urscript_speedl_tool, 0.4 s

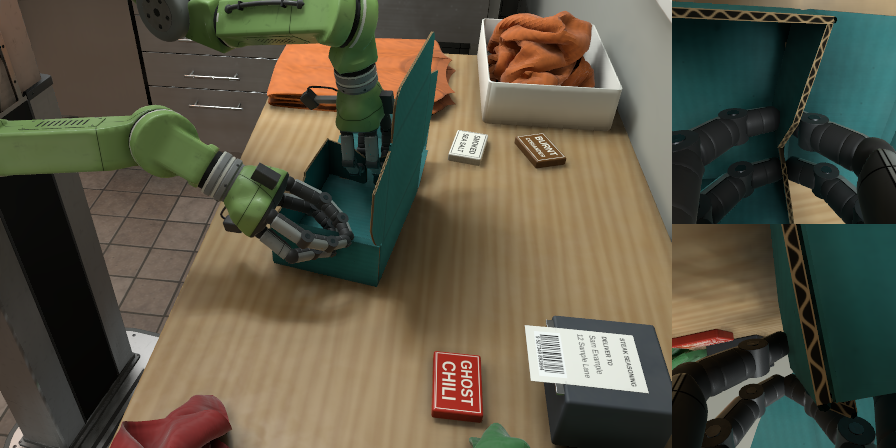R -3 546 642, 85 48 -21, 31 -15 94, 4, tips 17 -2 143, 18 17 144, -18 5 148, -18 -5 148. L 56 571 861, 18 98 9, 29 -14 95, 0, tips 17 4 146, 18 -9 141, -18 -7 139, -18 7 141. Base. Camera 613, 0 63 78, 100 0 0

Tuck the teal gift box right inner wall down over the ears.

speedl(in_tool([0.025, -0.007, 0.013, 0.00, 0.01, 0.00]), a=5) # right
rq_move(255) # right
set_thumb([0.000, 0.000, 0.000]) # right
set_index([0.000, -0.003, -0.001]) # right
set_middle([0.000, 0.000, 0.000]) # right
set_ring([0.000, 0.000, 0.000]) # right
speedl(in_tool([0.002, 0.000, -0.001, 0.00, 0.00, 0.00]), a=5) # left
rq_move(255) # left
set_thumb([0.000, 0.000, 0.000]) # left
set_index([0.000, 0.000, 0.000]) # left
set_middle([0.000, 0.000, 0.000]) # left
set_ring([0.000, 0.000, 0.000]) # left
set_base([0.000, 0.000, 0.000])
